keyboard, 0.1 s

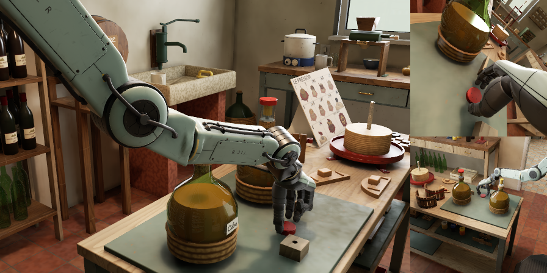R 210 513 902, -1 100 0, 58 0 81, 54, tips 20 19 149, 31 93 150, 8 92 150, -14 48 79. Base. Camera 559, 0 31 95, 100 -1 0

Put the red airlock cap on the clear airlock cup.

> f3 x17 thumb 0 4 0 index 0 -3 0 middle 0 -3 0
